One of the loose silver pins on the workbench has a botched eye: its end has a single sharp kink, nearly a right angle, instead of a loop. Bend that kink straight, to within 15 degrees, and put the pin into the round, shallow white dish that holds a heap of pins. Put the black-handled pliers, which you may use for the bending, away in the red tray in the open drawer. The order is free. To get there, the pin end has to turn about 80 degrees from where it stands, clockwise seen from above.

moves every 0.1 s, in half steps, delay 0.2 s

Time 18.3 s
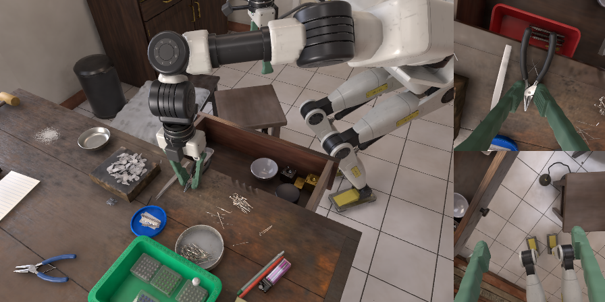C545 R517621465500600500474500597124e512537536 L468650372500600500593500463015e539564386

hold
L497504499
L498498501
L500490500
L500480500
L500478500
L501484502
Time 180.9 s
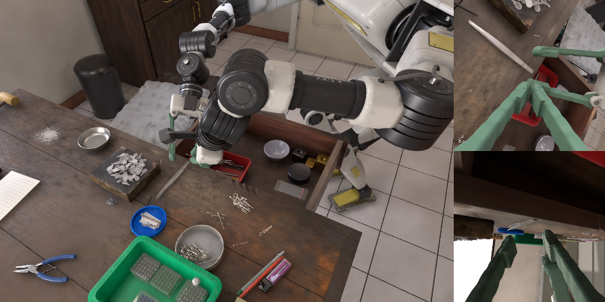C545 R463642384491547412598518500041e499604523 L472637381468584544508457590001e570578348

R500502500500502493500
hold
hold
R500498500500498504500
R500498500499496510497
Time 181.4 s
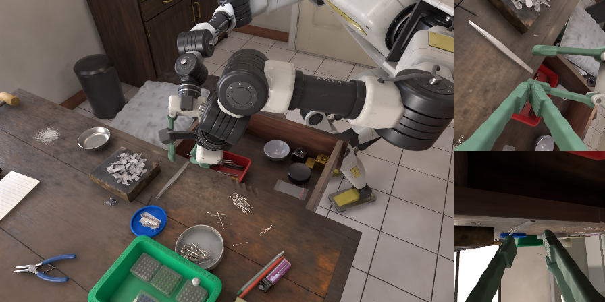C545 R463643385492548412599511497041e500604522 L472637381468584544508456590001e570578348

R502498499497492518500
R502498499495488524495
R502496499496486528500
R501494497495486531500
R502494496495484531500
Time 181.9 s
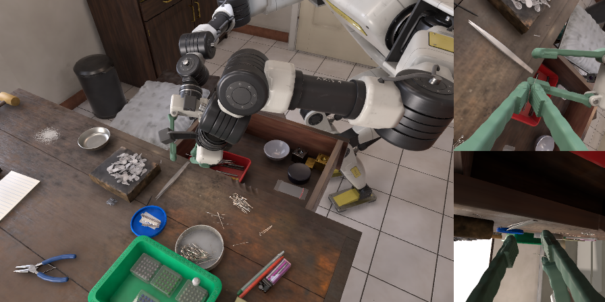C545 R463642384492544410595532506036e499604524 L472637381468584544508456590001e570578348

R503494498495484531496
R502494499493484532500
R501496497493486532497
R501496497495486531500
R503494498495484531497
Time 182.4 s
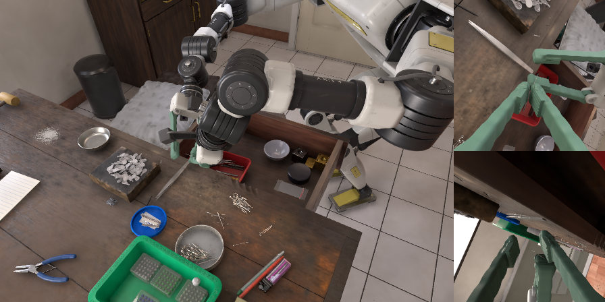C545 R464641384492537408581556516029e497604526 L472637381468584544508456590001e570578348

R502496499495484531500
R504498500494486529494
R505498501494486529500
R506498503496486528495
R505498504496486525500
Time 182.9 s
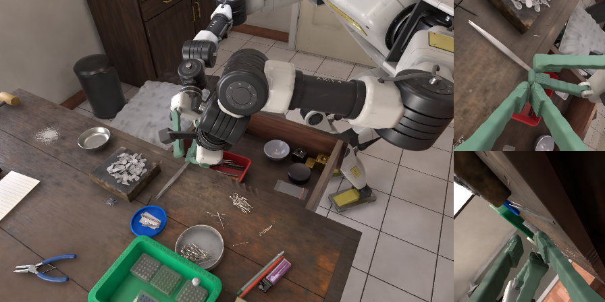C545 R465640383496531405557579523018e497604528 L472637381468584544508456590001e570578348

R504498502495488524500
R504498502497492518500
R503498501497494511500
R500500500499496505500e501492497
R500502500
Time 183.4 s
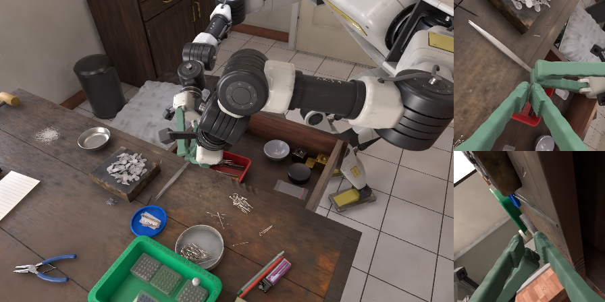C545 R466639384499528404541588525015e496603529 L472637381468584544508456590001e570578348

hold
hold
R500500500500502500485
hold
R500500500500500500500
hold
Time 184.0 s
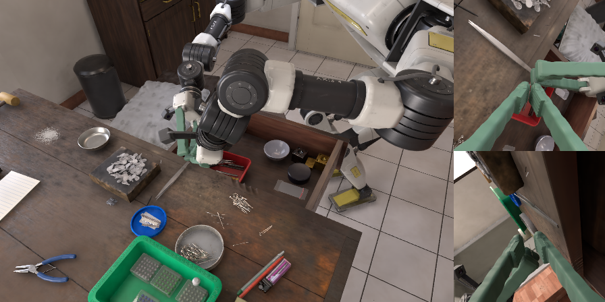C545 R466639384499528404541588525015e496602529 L472637381468584544508456590001e570578348

hold
hold
hold
hold
L500500500500500500510
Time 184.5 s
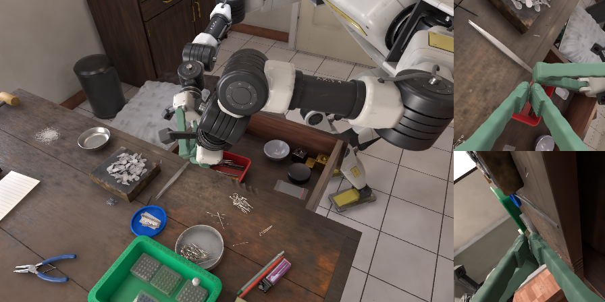C545 R466639384499528404540588525001e496602529 L472637381468584544508457590001e570578348

L500500500500500500506
hold
hold
hold
hold
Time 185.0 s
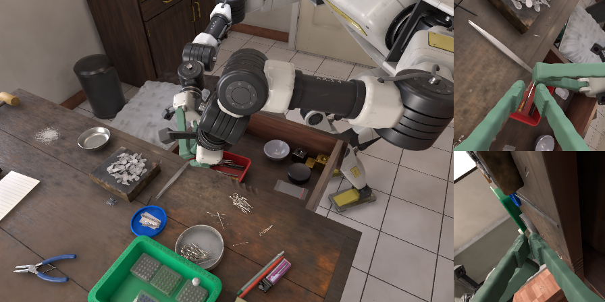C545 R466639384499528404540588525001e496602529 L472637381468584544508457590012e570578348

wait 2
L500502500498504504500
L499502503496508509500
L499502503495512515500
L498502504492516518500
L498502504492516521500
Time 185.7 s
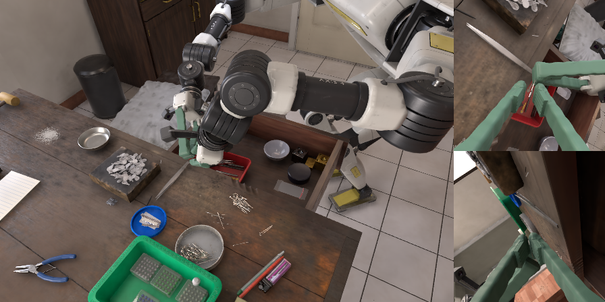C545 R466639384499528404540588525001e496602529 L472638382465583543515460590012e572579347

L500502504492518521500
L499502503490518522500
L498502504492516521500
L499502503494512517500
L501502502495510512500
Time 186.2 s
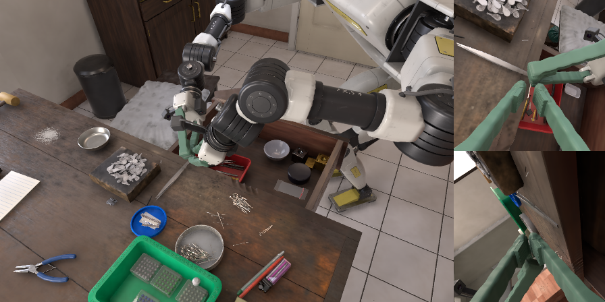C545 R466639384499528404540588525001e496602529 L472638383455579542538474589012e579582342

L500500500
hold
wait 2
L500500500500500500488
hold
hold
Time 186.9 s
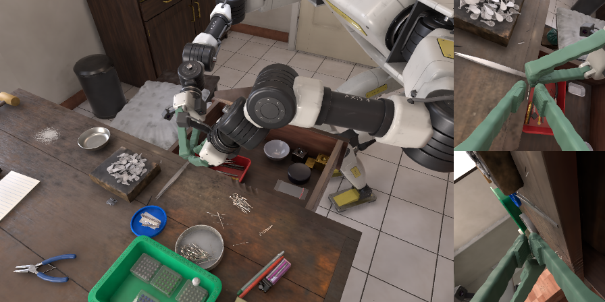C545 R466639384499528404540588525001e496602529 L472638383454578543542476588012e581584341

hold
hold
hold
hold
hold
R500500500500500500514
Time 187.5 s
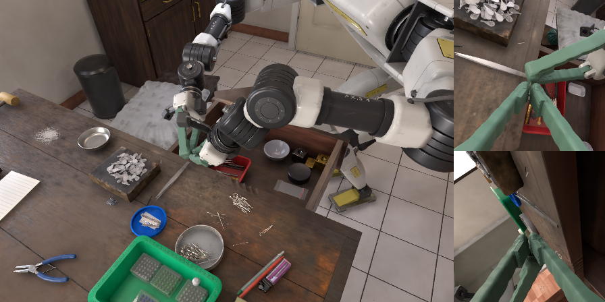C545 R466639384499528404541588525001e496602529 L472638383454578543542476588001e581584341

hold
hold
hold
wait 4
L500498500503498498500
R499498498499502498500 L502498499508494493500
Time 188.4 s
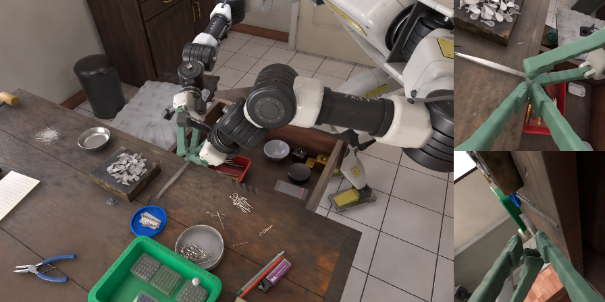C545 R466639384499528404541588525020e496602529 L472638383454578543542476588001e581584341

R498496497498504497500 L501496497514488489500
R498496497497504495500 L501494497520486486500
R498496497497504495500 L502494496520484483500
R498496497497504495500 L502494496522484482500
R498496497497504495500 L503492498522484482500
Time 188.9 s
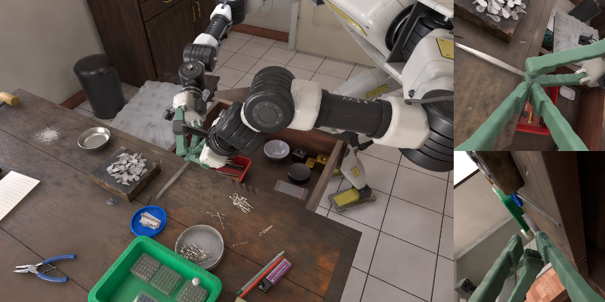C545 R465638383497526404544587522020e496603529 L472637382457576548529461587001e579584342

R497496495497506495500 L503492498522484482500e493494504
R497496495494506494500 L501492497520482483500
R500496496494504494500 L501490497520482483500
R500496496497504495500 L502492496522484482500
R500496496497506495500 L502492496523484484500
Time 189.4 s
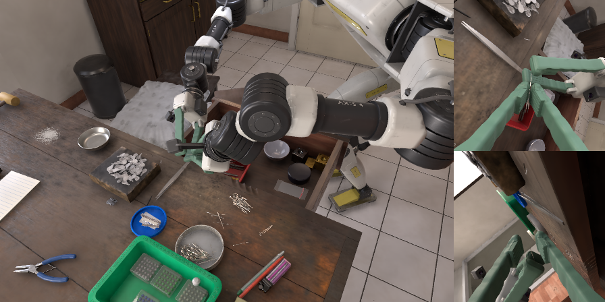C545 R465637382494523403549585517020e496606529 L473635382461572557507441580001e577584343

R501496495497506495500 L501492497523482484500
R501494495497504495500 L500492496522482482500
R501494495497504495500 L500492496522484482500
R501496495497506495500 L502492496522484482500
R503496494497506495500 L501492497520484483500
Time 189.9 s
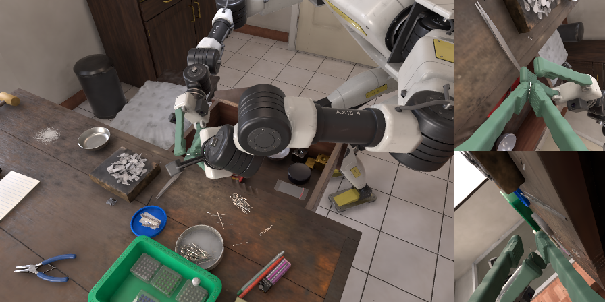C545 R465636381491520403554583512020e497607528 L473632380462566565484426565001e575586344

R503494494497504495500 L500490496520484483500
R503494494495504496500 L501492497522482482500
R503492494495506496500 L500492496523482484500
R505492492497504495500 L501492495523484484500
R504492491497504495500 L500490496523484484500
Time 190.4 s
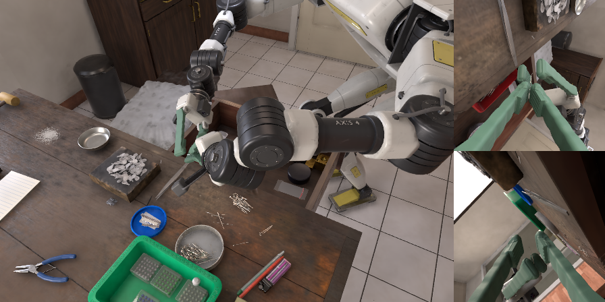C545 R466634379487518402558581507020e497609528 L473630379461558572462419545001e575589344

R505494492496504493500 L500490496522482482500
R507492491496506493497 L499492494520482483500
R505492492497506495500 L499492494521484485500
R505492492498504497500 L500492496520486486500
R501494495498504497500 L500494496516488488500
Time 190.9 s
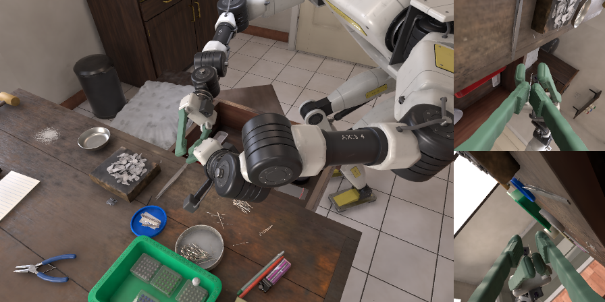C545 R467632377484515403563578502018e498610526 L473628378458549576444420521001e576593343

R502496496496502498500 L501496497511490491500
hold
hold
hold
R497500499500500500496 L499500498502500499500
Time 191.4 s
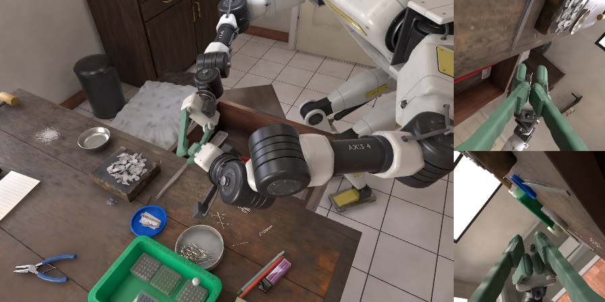C545 R468631376482514403564577499017e499611526 L473627377456546577438422511001e578596342

R499498498
R500498500 L500500500
hold
hold
hold
hold
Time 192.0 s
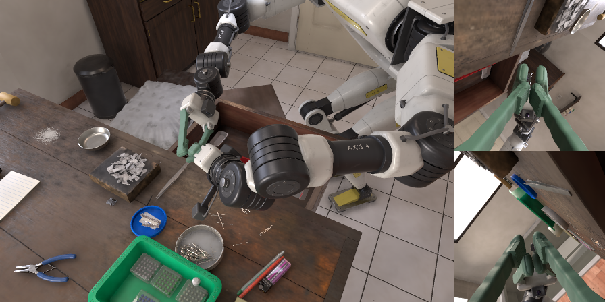C545 R467631376482514403564577499013e499610526 L473627377456545577438423510001e578595342

hold
R500500500500500500487
hold
hold
hold
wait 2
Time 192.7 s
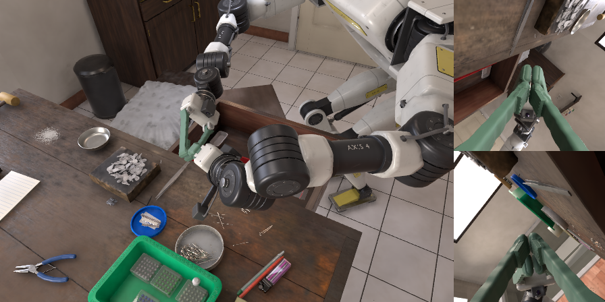C545 R468631376482514403564577499001e499610526 L473627377456545577438422510001e578595342

hold
hold
R500500500500500500512
hold
hold
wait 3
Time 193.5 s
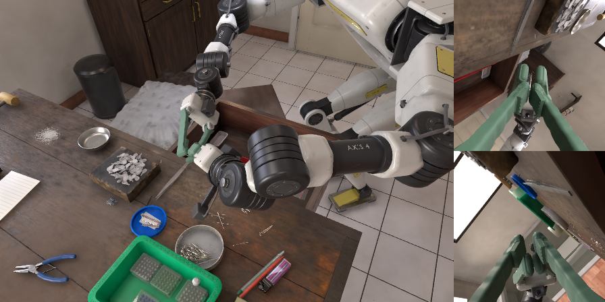C545 R467631376482514403564577499018e499610526 L473627377456545577438423510001e578595342

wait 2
L501498502492506502500
L504498502485510506500
L506498503480516509500e489458504
L508498502476520510500
L508494502474522511500e488440512
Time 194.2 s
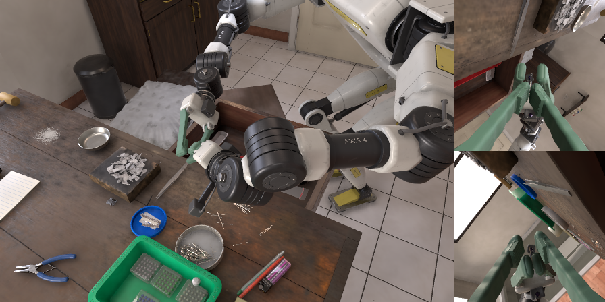C545 R467631376482514403564577499018e499610526 L474627378459550576442421521001e576591343

L508496505472522512500
L508496502472520512500
L508498502474520511500e495454512
L506498503474522511500
L506496503472522512500
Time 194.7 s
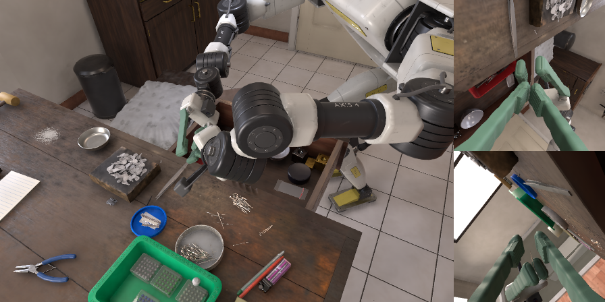C545 R467631376483514403564577499018e498610526 L476626378467564569458424550001e574578346

L506500503471520510500
L506498503474520511500e499466510
L504498502474522511500
L502498503472522512500
L502502503472522512500
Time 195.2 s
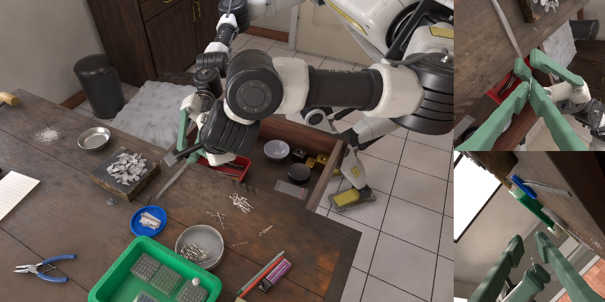C545 R468631376483514402564577499018e499610525 L478625379473578556481438576001e572568349

L502500503474522511500
L504500502474520511500
L502498503472520512500
L501498502472520512500
L499500503474520511500
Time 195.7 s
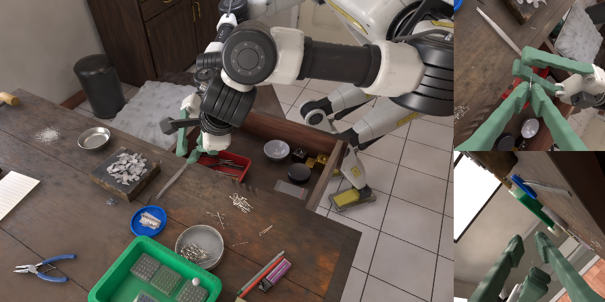C545 R468631376483514403564577499018e499610525 L478625380473587542501457590001e573562351

L501502502480518509500
L501500502485514506500
hold
L501500502497502502500
L500500500
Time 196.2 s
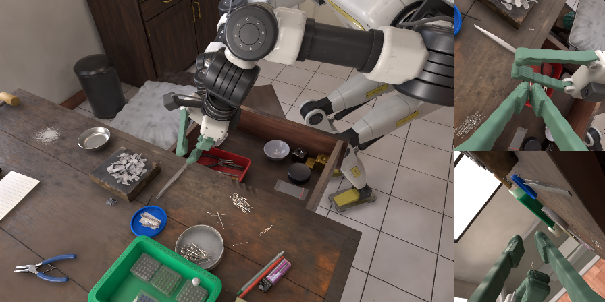C545 R468631376483514403564577499018e499610525 L478625380472591531517473595001e573559352

hold
hold
L497502499499500498500
L496502498495502499500
L494504494489504497500
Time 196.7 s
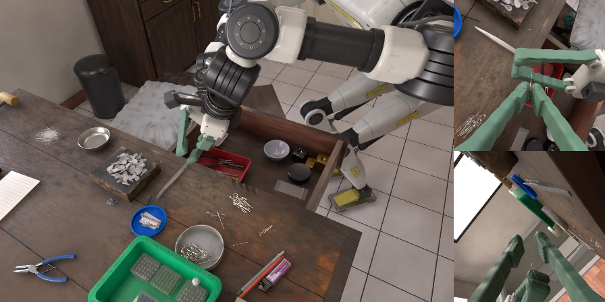C545 R468631376482514403564577499018e499610525 L478625380471591531517473595001e573559352

L489504490485504495500
L487506489483504494500
L487508489483506494500
L487508489484506496500
L488506488484504496500
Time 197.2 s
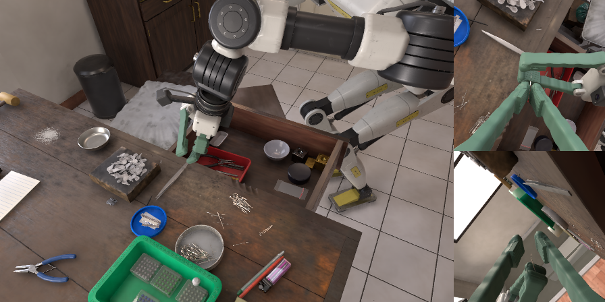C545 R467631376483514403564577499018e499610525 L475626378476595520521485597001e566555358

L492504491486502496500
L495502496492502498500
hold
L499502498
hold
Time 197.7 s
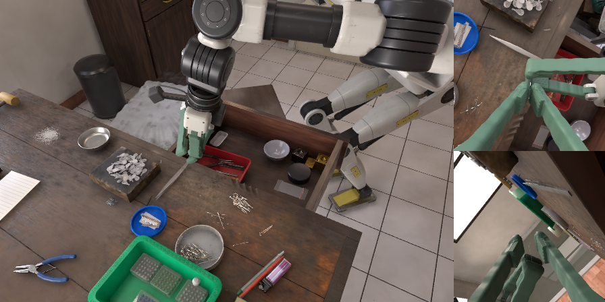C545 R467631376482514403564577499018e499610525 L473627376479597511523494597001e562553363

hold
R500500500500500500482
hold
hold
hold
hold
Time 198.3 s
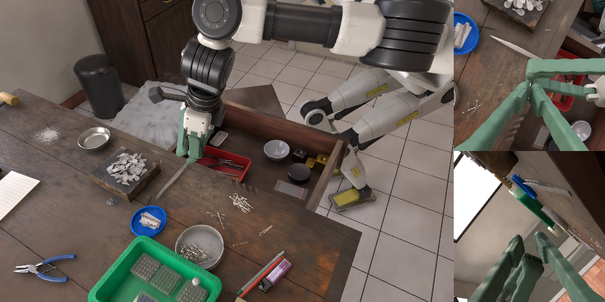C545 R467631376482514403564577499002e499610525 L473628376479597511523493597001e562553363

hold
hold
hold
R500500500500500500512
hold
hold
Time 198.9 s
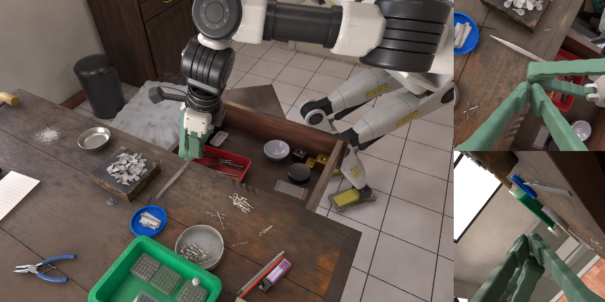C545 R467631376482514403565576499002e499610525 L473628376479597512523493597001e562553363

hold
hold
R500500500
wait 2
L500498500506494499500
L502498499512488497500
L503500501519482496500
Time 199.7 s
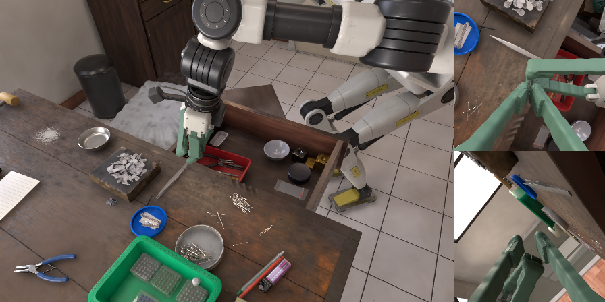C545 R467631376482514403564576499018e499610525 L473628376479597512523493597001e562553363

L503498501525478495500
L503498501526478494500
L501498502526478494500e504506495
L501498502526476494500
L503496501526476494500
